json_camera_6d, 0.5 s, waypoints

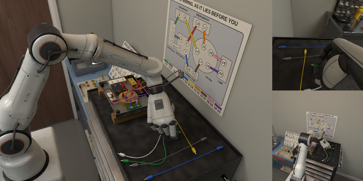R 165 182 936, 37 74 56, -8 63 -78, 0, tips 24 54 154, 26 80 157, 9 64 89, -14 61 80, -31 59 73. Base. Camera 740, 0 -80 -60
{"arm": {"position": [0.165, 0.182, 0.936], "rotation": [0.927, -0.239, -0.289, -0.079, 0.627, -0.775], "gripper": 0.000, "thumb": [0.024, 0.054, 0.154], "index": [0.026, 0.080, 0.157], "middle": [0.009, 0.064, 0.089], "ring": [-0.014, 0.061, 0.080], "little": [-0.031, 0.059, 0.073]}, "base": [0.000, 0.000, 0.000]}

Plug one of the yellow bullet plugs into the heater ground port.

{"arm": {"position": [0.166, 0.207, 0.954], "rotation": [0.903, -0.269, -0.334, -0.132, 0.568, -0.812], "gripper": 0.001, "thumb": [0.025, 0.057, 0.153], "index": [0.027, 0.076, 0.155], "middle": [0.009, 0.064, 0.090], "ring": [-0.014, 0.061, 0.079], "little": [-0.030, 0.059, 0.073]}, "base": [0.000, 0.000, 0.000]}
